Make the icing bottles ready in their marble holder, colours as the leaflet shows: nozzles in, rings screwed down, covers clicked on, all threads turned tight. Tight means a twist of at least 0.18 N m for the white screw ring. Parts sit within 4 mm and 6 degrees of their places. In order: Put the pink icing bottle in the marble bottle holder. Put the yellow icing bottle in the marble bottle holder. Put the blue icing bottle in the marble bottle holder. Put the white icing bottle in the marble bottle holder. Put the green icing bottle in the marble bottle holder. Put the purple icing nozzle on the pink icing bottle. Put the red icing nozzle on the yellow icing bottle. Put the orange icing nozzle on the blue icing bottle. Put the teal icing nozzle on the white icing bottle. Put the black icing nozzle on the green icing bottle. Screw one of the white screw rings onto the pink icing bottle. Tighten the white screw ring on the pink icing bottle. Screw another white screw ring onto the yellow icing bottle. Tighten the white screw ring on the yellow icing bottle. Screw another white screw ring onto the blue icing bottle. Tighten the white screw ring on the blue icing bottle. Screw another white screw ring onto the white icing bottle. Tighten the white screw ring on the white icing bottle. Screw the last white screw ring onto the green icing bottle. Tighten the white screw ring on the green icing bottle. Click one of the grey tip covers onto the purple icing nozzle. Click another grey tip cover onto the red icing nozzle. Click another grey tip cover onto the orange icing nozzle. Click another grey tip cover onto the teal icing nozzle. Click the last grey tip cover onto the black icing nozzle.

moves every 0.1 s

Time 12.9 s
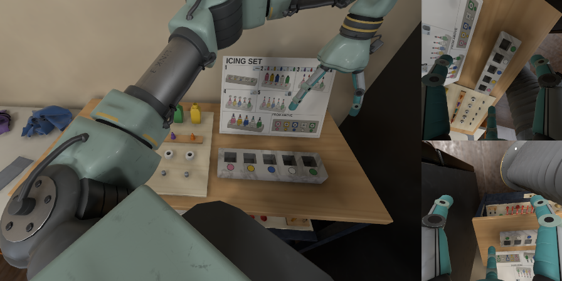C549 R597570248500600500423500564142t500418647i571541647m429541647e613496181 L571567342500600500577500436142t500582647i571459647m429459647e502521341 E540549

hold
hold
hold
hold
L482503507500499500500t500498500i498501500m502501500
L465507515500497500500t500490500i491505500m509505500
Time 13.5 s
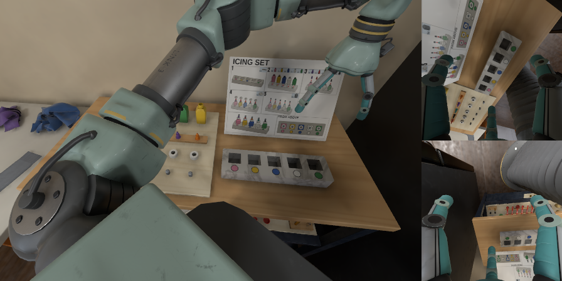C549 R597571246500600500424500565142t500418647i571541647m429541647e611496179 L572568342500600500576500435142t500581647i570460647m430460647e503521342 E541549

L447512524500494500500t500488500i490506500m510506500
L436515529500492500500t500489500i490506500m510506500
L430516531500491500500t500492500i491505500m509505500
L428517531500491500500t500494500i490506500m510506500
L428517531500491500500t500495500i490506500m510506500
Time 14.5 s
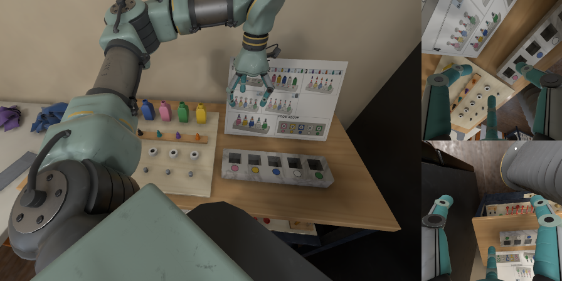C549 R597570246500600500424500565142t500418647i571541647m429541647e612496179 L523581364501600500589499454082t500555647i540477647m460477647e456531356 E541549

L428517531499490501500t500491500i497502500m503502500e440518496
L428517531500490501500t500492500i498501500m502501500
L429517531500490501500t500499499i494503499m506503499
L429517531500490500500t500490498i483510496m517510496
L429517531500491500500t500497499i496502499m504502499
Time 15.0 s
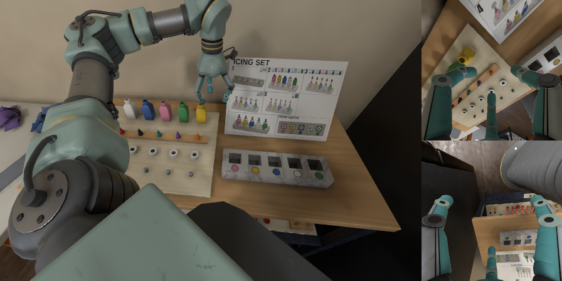C549 R597570246500600500424500565142t500418647i571541647m429541647e612496179 L497587377500600500594500465059t500544646i530482645m470482645e433538353 E541549

L428517531500491500500t500497501i504498501m496498501
L428517531501491501500
L429517531500490501500t500501501
L429518531501490501500
L430518531500490500500
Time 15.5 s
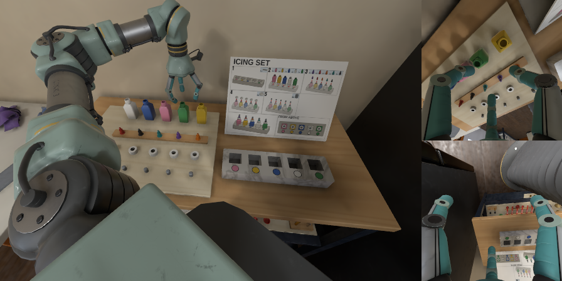C549 R597570246500600500424500565142t500418647i571541647m429541647e612496179 L471594389500600500597500477070t500544647i537478647m463478647e416543347 E541549

L431520530501490500500
L435522528500490500500
L447525522500492500500
L461524516500493501500
L477518508501496501500
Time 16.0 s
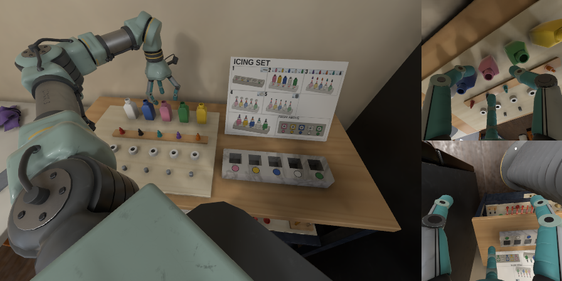C549 R597570246500600500424500565142t500418647i571541647m429541647e613496179 L450604398500600499599499488070t500544647i537478647m463478647e408548342 E541549

hold
hold
L499500499
hold
hold
L500504497500499500500t500495500i496502500m504502500
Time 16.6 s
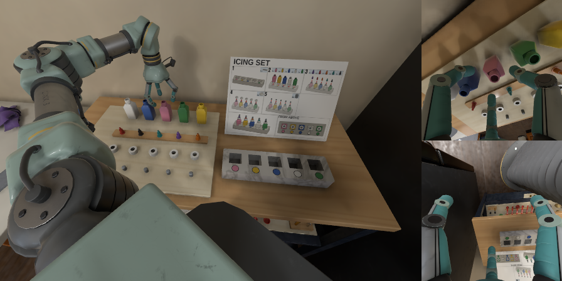C549 R597570246500600500424500565142t500418647i571541647m429541647e612496179 L448606399500600500599500489070t500544647i537478647m463478647e407549342 E541549

L500510495i495503500m505503500
L500519495t500494500
L500525496t500494500i495503500m505503500
L500527497t500494500i495503500m505503500
L500526498t500494500i495503500m505503500
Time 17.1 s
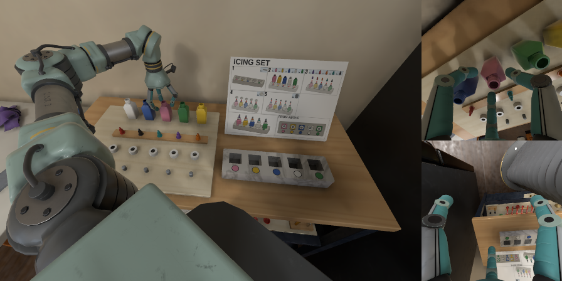C549 R597570246500600500424500565142t500418647i571541647m429541647e612496179 L448613398500600500599500490055t500535647i531482647m469482647e407550341 E541549

L500519498t500494500i495503500m505503500
L500513499t500494500i495503500m505503500
Lt500499500i495503500m505503500
Lt500496498i495503498m505503498
Lt500492497i490505496m510505496
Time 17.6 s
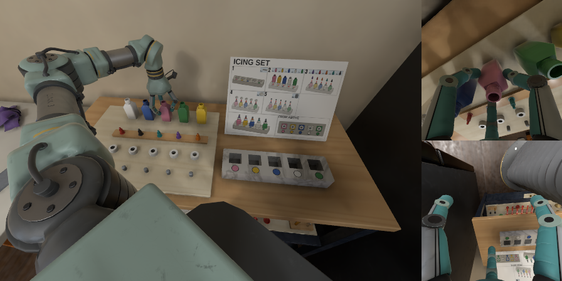C549 R597570246500600500424500565142t500418647i571541647m429541647e612496179 L448618398500600500600500490046t500531647i527485647m473485647e407552342 E541549

Lt500488496i485507494m515507494
Li485507494m515507494
L500496498
L501481496
L504464493
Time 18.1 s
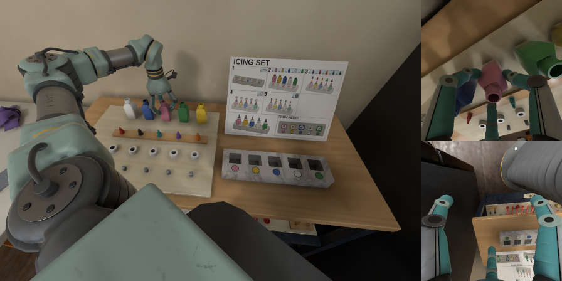C549 R597570246500600500424500565142t500418647i571541647m429541647e612496179 L448617398500600500599500490043t500529646i526485646m474486646e407551341 E541549

L514449483
L524444471
L535452458
L543464449
L549479444
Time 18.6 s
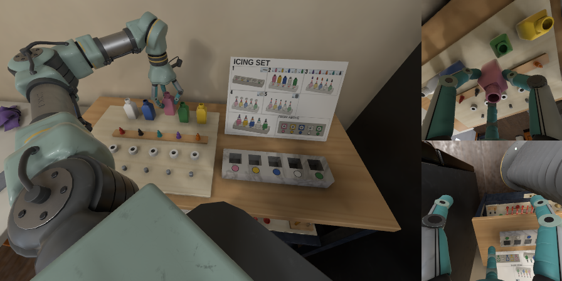C549 R597570246500600500424500565142t500418647i571541647m429541647e613496179 L458600386500600500599500490043t500529646i526485646m474486646e405549340 E541549

L552490441e511493507
L554497440
L556501441
L558502442m515506494
L559503444
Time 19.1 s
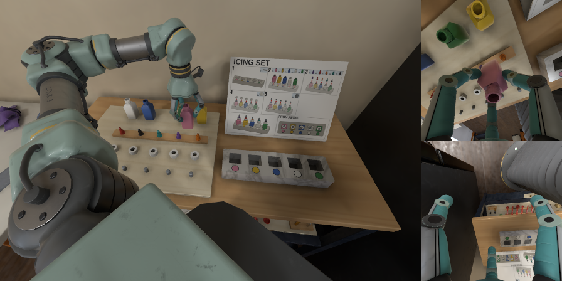C549 R597570246500600500424500565142t500418647i571541647m429541647e612496179 L479600365499600501599501490043t500529646i526485646m474485646e411546344 E541549

L561503445
L562504448i485506494
L564504450e562494526
L565505452
L565507455
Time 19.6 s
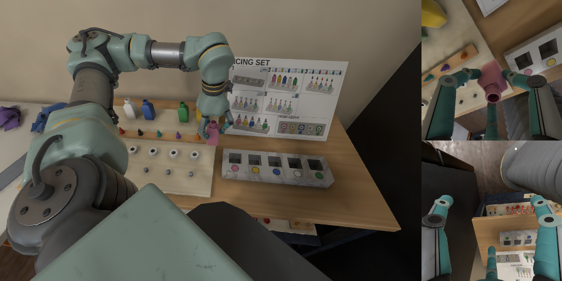C549 R597570246500600500424500565142t500418647i571541647m429541647e612496179 L502601347499600500599501490043t500529646i526485646m474485646e430544353 E541549

L562510458
L552515466
L538518474
L523515484
hold
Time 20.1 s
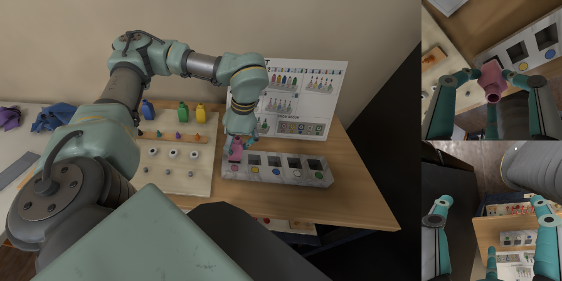C549 R597570246500600500424500565142t500418647i571541647m429541647e612496179 L518607336499600500600501490043t500529646i526485646m474485646e452546358 E541549

Li484506495m516506495
hold
hold
hold
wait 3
L498497499
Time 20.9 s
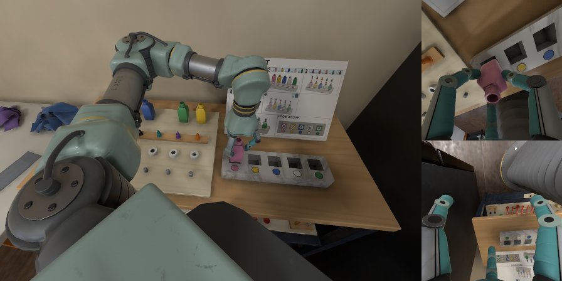C549 R597570246500600500424500565142t500418647i571541647m429541647e612496179 L519608336500600500599500490044t500528646i526484647m474484647e453547358 E541549

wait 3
Li483506494m517506494
hold
hold
L499499500
L499502501
L499504502
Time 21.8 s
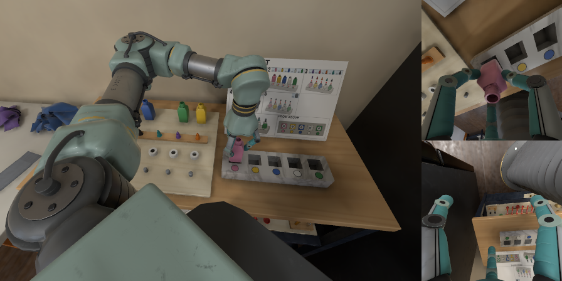C549 R597570246500600500424500565142t500418647i571541647m429541647e612496179 L519608336500600500599500490043t500528646i526484647m474484647e453547358 E541549

L500506502
L500506501
L500506500
L499507499
L499507499
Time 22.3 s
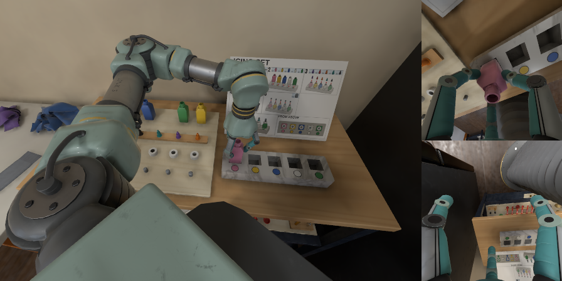C549 R597570246500600500424500565142t500418647i571541647m429541647e612496179 L519611337500600500599500490043t500528646i526484647m474484647e453549359 E541549

L499507499
L499506499
L499506499
L499507499t500492497i484506494m516505494
L499507499
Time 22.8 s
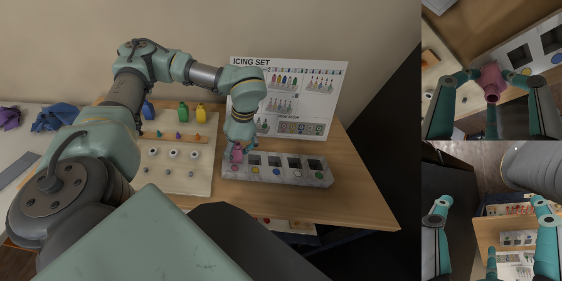C549 R597570246500600500424500565142t500418647i571541647m429541647e612496179 L519614337500600500600500490043t500528646i526484647m474484647e453551359 E541549

L499507499
L500507499
L500507499
L500507499
L499505499
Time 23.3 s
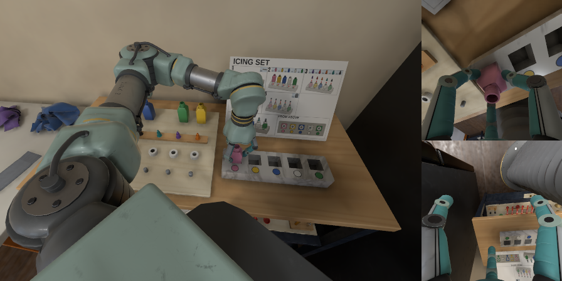C549 R597570246500600500424500565142t500418647i571541647m429541647e612496179 L519617337500600500599500490044t500528646i526484647m474484647e453552359 E541549

L499503499
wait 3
Lt500496499i491503497m509503497
L499498499t500499500i499500500m501500500
Lt500501500i501499500m499499500
L499495499t500503500i502499500m498499500
L499483499t500504500i503498500m497498500
L498469501t500508500i506497500m494497500
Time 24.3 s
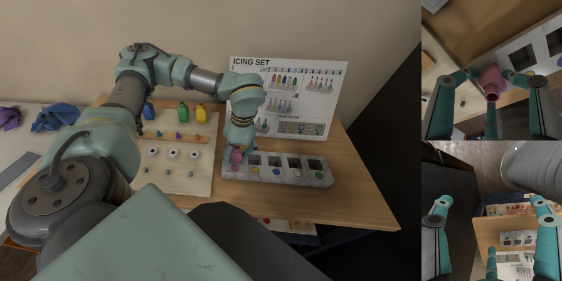C549 R597570246500600500424500565142t500418647i571541647m429541647e612496179 L519617336500600500599500490049t500531646i529483647m471482647e453553359 E541549

L489460512t500512500i509495500m491495500
L478459525i507496500m492496500
L467467540t500507500m495498500
L460476550
L458484557i501500500
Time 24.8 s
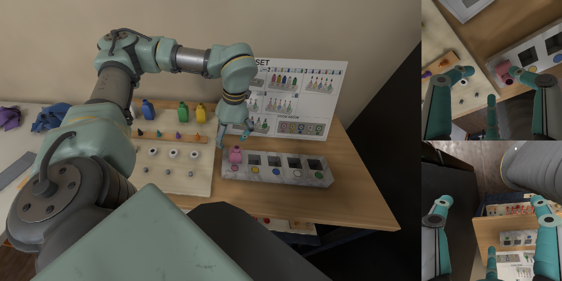C549 R597570246500600500424500565142t500418647i571541647m429541647e612496179 L512604346500600500599500490070t500543646i537478647m463478647e442545357 E541549

L459489560
L462491563
L465493564501501500500
L467494566
L469496567
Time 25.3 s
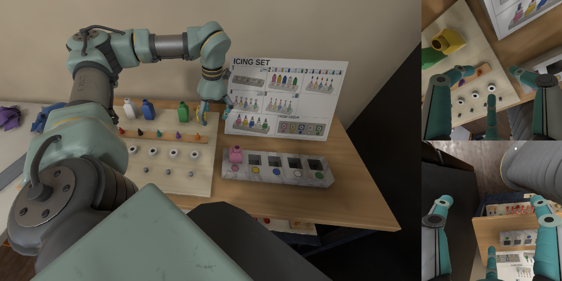C549 R597570246500600500424500565142t500418647i571541647m429541647e612496179 L498601369500600500599500489070t500543646i538478647m463478647e430544353 E541549

L470498567501500500500
L473501563
L478507552
L483511539
L490510523
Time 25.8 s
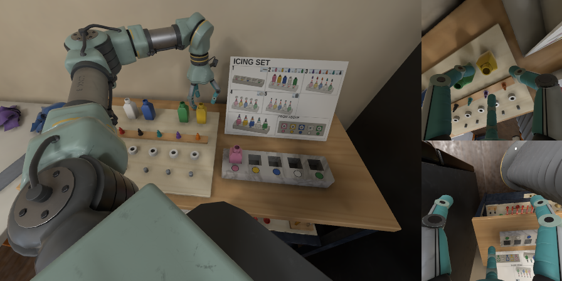C549 R597570246500600500424500565142t500418647i571541647m429541647e612496179 L489602392500600500599500489070t500543646i538478647m463478647e430544353 E541549

L494506511
hold
hold
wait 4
L501498498
hold
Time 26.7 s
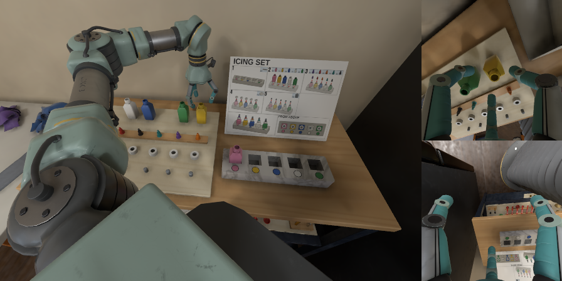C549 R597570246500600500424500565142t500418647i571541647m429541647e612496179 L488604395500600500599500489070t500543646i538478647m463478647e430545353 E541549

hold
L500504496t500495500i495503500m505503500
L500511495
L499521495t500495500
L499528496t500495500i495503500m505503500
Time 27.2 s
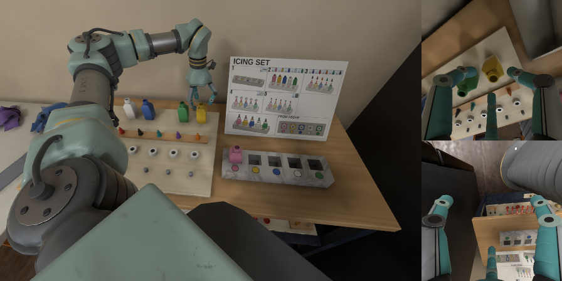C549 R597570246500600500424500565142t500418647i571541647m429541647e612496179 L488607394500600500599500489061t500539647i533481647m467481647e430546353 E541549

L499529498t500495500i495503500m505503500
L500528499t500495500i495503500m505503500
L500521499t500495500i495503500m505503500
L500514499t500495500i495503500m505503500
Lt500495500i499501500m505503500
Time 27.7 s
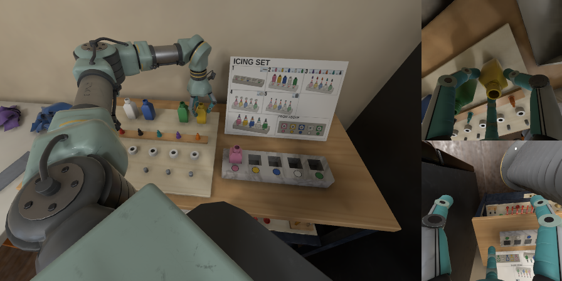C549 R597570246500600500424500565142t500418647i571541647m429541647e612496179 L488617394500600500599500489048t500532647i528484647m472484647e430550354 E541549

Lt500499500i498501499m502501499
Lt500496498i492504497m508504497
Lt500492497i486507495m513507495
Lt500489496i483508494m515508494
L500496498t500490497
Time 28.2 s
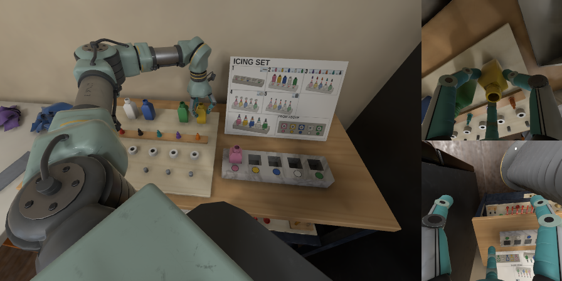C549 R597570246500600500424500565142t500418647i571541647m429541647e612496179 L488618394500600500599500489044t500530646i527486646m474486646e430550354 E541549

L501481496
L504462492m515506494
L511446481
L519440467
L528446452
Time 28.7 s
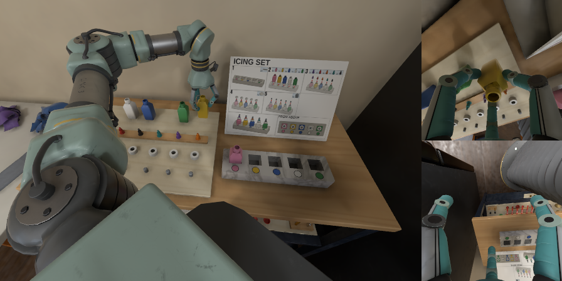C549 R597570246500600500424500565142t500418647i571541647m429541647e612496179 L491604388500600501599500490044t500529646i527485646m474486646e429546353 E541549

L535456441
L540469435
L543479432
L546485432
L549489432e544492510
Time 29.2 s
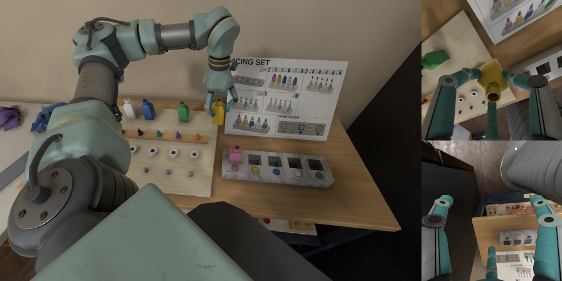C549 R597570246500600500424500565142t500418647i571541647m429541647e612496179 L506594365500600501599500489044t500529646i527485646m474486646e435541355 E541549

L552490434e551492510
L554491436m516505494e559490508
L557494439e565496507
L558501442e570500504
L553517451
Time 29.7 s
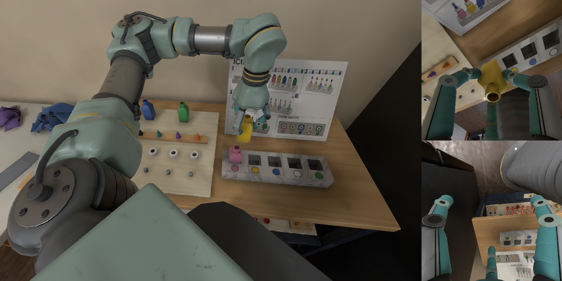C549 R597571246500600500424500565142t500418647i571541647m429541647e612496179 L527593343500600501599500490044t500529646i527485647m474485646e456538358 E541549

L544534461
L529544474
L515544485
L505532494i483506494
hold
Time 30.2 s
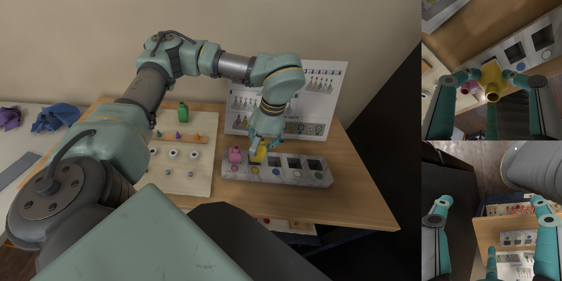C549 R597571246500600500424500565142t500418647i571541647m429541647e612496179 L536607334500600500599500490044t500529646i527485647m474485646e470547358 E541549

hold
hold
R499499499
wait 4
L498499500
hold
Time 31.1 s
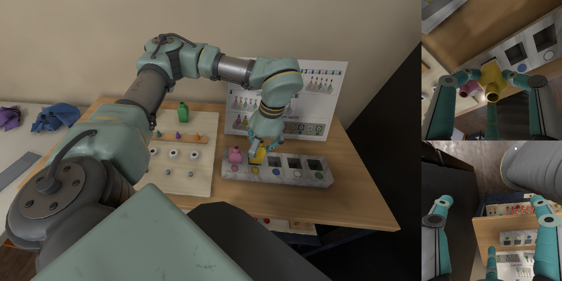C549 R597571246500600500424500565142t500418647i571541647m429541647e612496179 L536608335500600500599500490044t500529646i527485647m474485646e470548358 E541549

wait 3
L499499499
L499501499
L498503499
L498505500
L498506500
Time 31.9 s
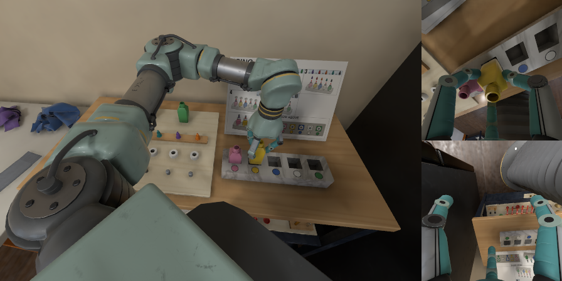C549 R597571246500600500424500565142t500418647i571541647m429541647e612496179 L536609335500600500599500489044t500529646i527485647m474485646e470549358 E541549

L499507500
L499507499t500492497i483505494m516505494
L499507499
L499507499
L499507499
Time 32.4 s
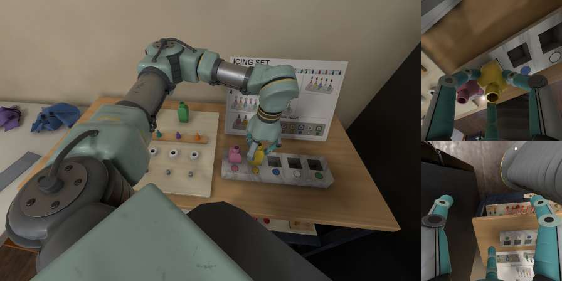C549 R597571246500600500424500565142t500418647i571541647m429541647e612496179 L536612335500600500599500489044t500529646i526484647m474485646e470551358 E541549

L499507499
L499506499
L499506499
L499506499
L499507499
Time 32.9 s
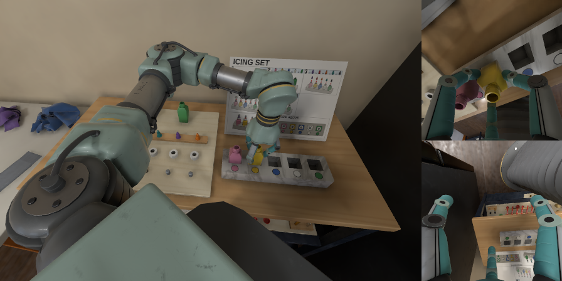C549 R597571246500600500424500565142t500418647i571541647m429541647e612496179 L536615335500600500599500489044t500529646i526484647m474485646e470552358 E541549

L499507500
L499506500
L499504500
Lt500493498m517504494
L499500499
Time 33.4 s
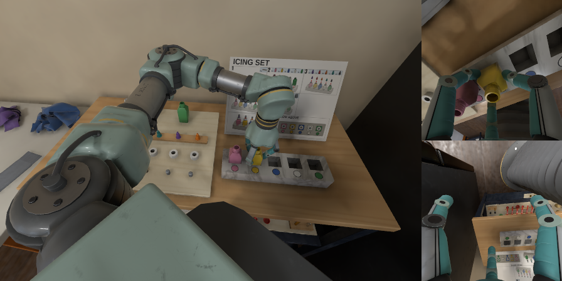C549 R597571246500600500424500565142t500418647i571541647m429541647e612496179 L536618335500600500599500489044t500529646i526484646m474485646e470554358 E541549

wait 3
Lt500494498i484506495m515505495
Lt500497499i492503498m508502498
L499498499t500501500i500500501m500500501
Lt500502500i501499500m499499500
L499495500t500503500i502498500m498499500
L499482500t500504500i503498499m497498499
L497466501t500509500i507495499m492495499
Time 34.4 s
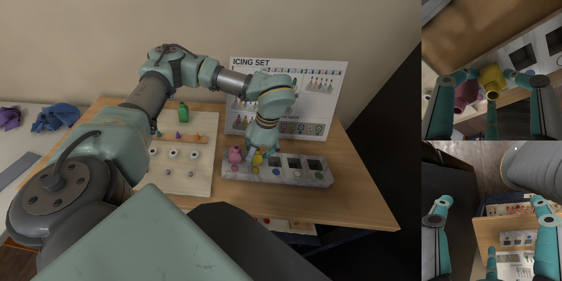C549 R597571246500600500424500565142t500418647i571541647m429541647e612496179 L536616335500600500599500489051t500533646i530482647m471483647e470553358 E541549

L486454507t500511501i509495500m491495500
L472451515i507496500
L456460525
L444472532t500502500
L436484537
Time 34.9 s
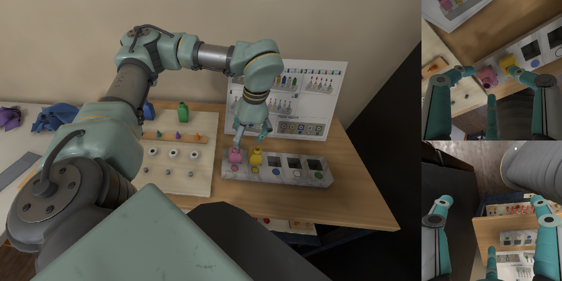C549 R597571246500600500424500565142t500418647i571541647m429541647e612496179 L526602341500600501599500489070t500543647i537478647m463479647e457544359 E541549

L433491539
L432495539
L433497539
L432498539
L433498539
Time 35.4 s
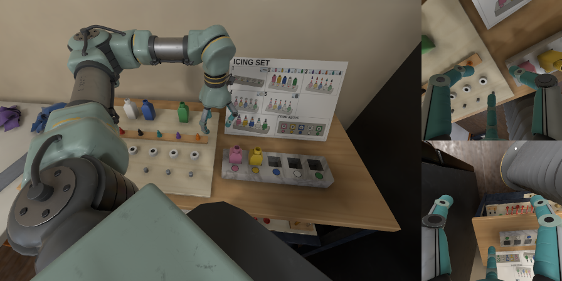C549 R597571246500600500424500565142t500418647i571541647m429541647e612496179 L499600357501600500599499489071t500543647i538478647m463478647e431543354 E541549

L432499539
L432498539
L432499539
L432498539
L433498538
